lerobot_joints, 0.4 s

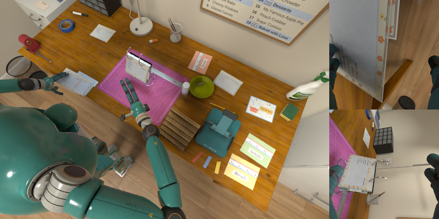R joints 26 82 -37 131 -9 10 86, 396 -126 284, 44 89 -14, 17 8 98, 120, tips 0 -69 145, 12 68 146, -12 68 147. L joints -24 70 -15 121 17 -38 60, 281 445 -26, 54 6 -84, -83 -11 -54, 126, tips 0 75 146, 12 -75 146, -12 -74 146. Torso joints 484. Base. Camera 218 -458 948, 28 20 -94, 55 -83 -1
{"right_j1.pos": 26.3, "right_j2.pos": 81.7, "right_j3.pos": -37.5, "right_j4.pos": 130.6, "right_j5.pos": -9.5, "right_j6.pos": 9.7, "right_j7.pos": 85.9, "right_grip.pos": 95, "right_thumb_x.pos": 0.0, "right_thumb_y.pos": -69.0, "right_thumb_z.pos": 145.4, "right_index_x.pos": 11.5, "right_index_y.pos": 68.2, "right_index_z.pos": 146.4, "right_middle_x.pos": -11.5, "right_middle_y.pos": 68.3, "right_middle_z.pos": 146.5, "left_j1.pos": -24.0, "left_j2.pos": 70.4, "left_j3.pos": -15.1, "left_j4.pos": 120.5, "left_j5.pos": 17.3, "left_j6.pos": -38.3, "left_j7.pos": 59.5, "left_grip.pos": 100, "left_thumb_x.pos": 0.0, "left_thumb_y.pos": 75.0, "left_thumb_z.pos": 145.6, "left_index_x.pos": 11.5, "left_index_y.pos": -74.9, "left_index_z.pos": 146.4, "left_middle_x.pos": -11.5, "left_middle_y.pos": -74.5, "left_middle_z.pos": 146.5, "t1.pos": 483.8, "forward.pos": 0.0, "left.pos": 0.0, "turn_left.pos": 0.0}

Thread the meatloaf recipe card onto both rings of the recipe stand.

{"right_j1.pos": 26.5, "right_j2.pos": 81.7, "right_j3.pos": -37.5, "right_j4.pos": 130.7, "right_j5.pos": -9.5, "right_j6.pos": 9.6, "right_j7.pos": 86.0, "right_grip.pos": 95, "right_thumb_x.pos": 0.0, "right_thumb_y.pos": -69.0, "right_thumb_z.pos": 145.4, "right_index_x.pos": 11.5, "right_index_y.pos": 67.8, "right_index_z.pos": 146.2, "right_middle_x.pos": -11.5, "right_middle_y.pos": 67.8, "right_middle_z.pos": 147.1, "left_j1.pos": -26.8, "left_j2.pos": 76.7, "left_j3.pos": -13.8, "left_j4.pos": 113.2, "left_j5.pos": 23.5, "left_j6.pos": -27.3, "left_j7.pos": 57.7, "left_grip.pos": 93, "left_thumb_x.pos": 0.0, "left_thumb_y.pos": 74.9, "left_thumb_z.pos": 145.3, "left_index_x.pos": 11.5, "left_index_y.pos": -70.3, "left_index_z.pos": 148.1, "left_middle_x.pos": -11.5, "left_middle_y.pos": -70.2, "left_middle_z.pos": 148.0, "t1.pos": 483.6, "forward.pos": 0.0, "left.pos": 0.0, "turn_left.pos": 0.0}
